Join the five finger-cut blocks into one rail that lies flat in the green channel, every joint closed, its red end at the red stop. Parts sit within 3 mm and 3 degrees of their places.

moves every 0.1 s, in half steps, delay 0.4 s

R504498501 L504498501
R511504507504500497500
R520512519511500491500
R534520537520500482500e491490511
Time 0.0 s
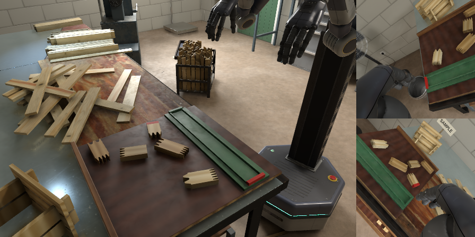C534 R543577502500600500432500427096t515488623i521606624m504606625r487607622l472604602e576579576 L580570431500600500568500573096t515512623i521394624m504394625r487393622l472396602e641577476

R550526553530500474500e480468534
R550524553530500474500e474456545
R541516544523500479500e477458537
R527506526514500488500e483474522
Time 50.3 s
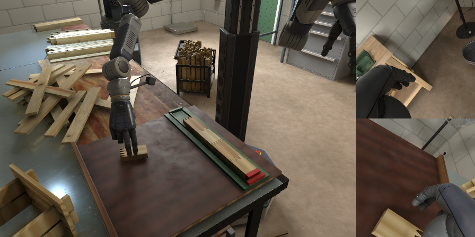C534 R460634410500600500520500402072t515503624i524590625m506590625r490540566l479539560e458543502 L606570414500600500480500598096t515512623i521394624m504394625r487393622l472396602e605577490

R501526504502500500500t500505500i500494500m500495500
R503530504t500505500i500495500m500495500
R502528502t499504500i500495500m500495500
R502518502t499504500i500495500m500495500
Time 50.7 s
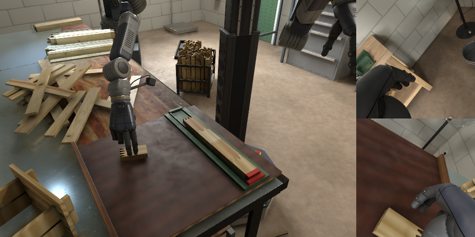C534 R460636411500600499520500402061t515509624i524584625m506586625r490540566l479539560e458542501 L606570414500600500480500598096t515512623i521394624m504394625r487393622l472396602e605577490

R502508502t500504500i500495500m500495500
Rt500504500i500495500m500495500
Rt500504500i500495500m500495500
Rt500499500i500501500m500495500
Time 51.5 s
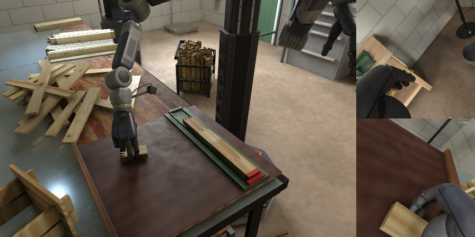C534 R460642411500600500520500402044t515515624i524574625m506574625r490540566l479539560e461548500 L606570414500600500480500598096t515512623i521394624m504394625r487393622l472396602e605577490

Rm500491497r500500497l501500497
R502494502t501521496i499489498m500490497r500500497
R502488502r500500497l501501497
R501478504r500500497
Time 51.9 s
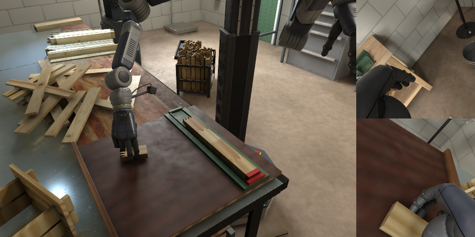C534 R460642411500600500520501402041t515517624i524573625m506573625r490540564l479539558e461548500 L606570414500600500480500598096t515512623i521394624m504394625r487393622l472396602e605577490

R501466504r500500497l500500498e488470500
R507454511500492500500t502521496r500500497l500500498e487466508
R516448520500480500500e489470523
R527452538500464500500e492480533
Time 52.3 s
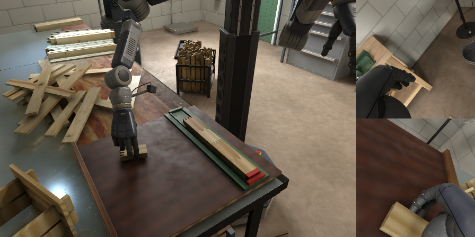C534 R460640411500600500520501402041t514517624i524573625m506573625r490540561l479539555e460546500 L606570414500600500480500598096t515512623i521394624m504394625r487393622l472396602e605577490

R537462555500448500500r499501499l500501498e495492538
R551474573500430498500e501506540
R561488589500412498500e504512533
R568496598500402500500r500501499l500501499e503508521
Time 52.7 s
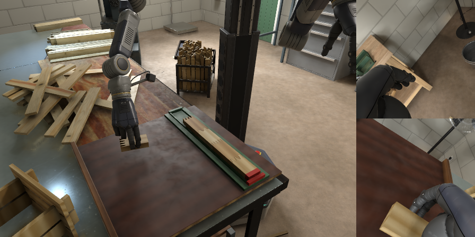C534 R463631415499600501534501406041t514517624i524573625m506573625r491540558l479539553e457539505 L606570414500600500480500598096t515512623i521394624m504394625r487393622l472396602e605577490

R571498602500398500500e499498506
R573500604502398498500e497492494
R571504604502398498500m500491498r500502499l500501500e496488485
R566510597502404498500e497490477
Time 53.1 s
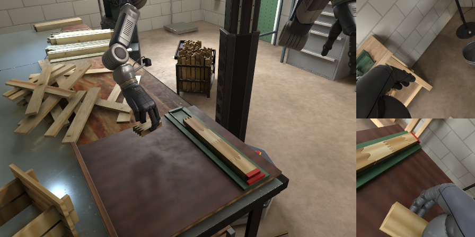C534 R475627433499600500582501443041t514517624i524573625m506573625r490541557l478541551e457540513 L606570414500600500480500598096t515512623i521394624m504394625r487393622l472396602e605577490

R559516588502414500500e499496476
R549520571502430500500e499500474
R537520553500450498500e501504476
R524516533500468498500
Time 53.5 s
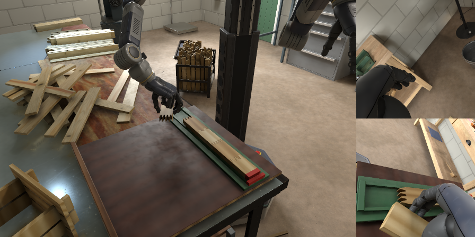C534 R492629456500600500598500521041t514517624i524573625m506573625r490543556l478542551e457537511 L606570414500600500480500598096t515512623i521394624m504394625r487393622l472396602e605577490

R512510516500484500500
R505504507
hold
hold
